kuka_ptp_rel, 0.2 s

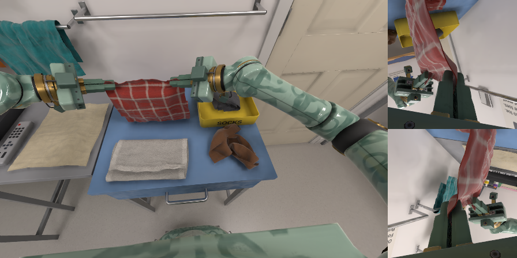R joints 65 35 -58 111 77 -41 160, 545 18 999, 40 86 -31, -85 23 -47, 2. L joints 60 68 -53 106 141 -43 102, 550 210 996, 41 -85 -32, 85 23 48, 2. Torso joints 258. Base. Head -5 55. Camera 172 -6 1281, 57 -5 -82, -9 -100 0

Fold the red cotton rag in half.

R: PTP_REL {A1 2.51, A2 -0.99, A3 0.41, A4 -2.77, A5 3.36, A6 -0.33, A7 -1.74}
R: GRIP(0.0)
L: PTP_REL {A1 3.15, A2 -1.99, A3 -0.06, A4 -2.58, A5 -0.45, A6 -1.89, A7 2.81}
L: GRIP(0.0)
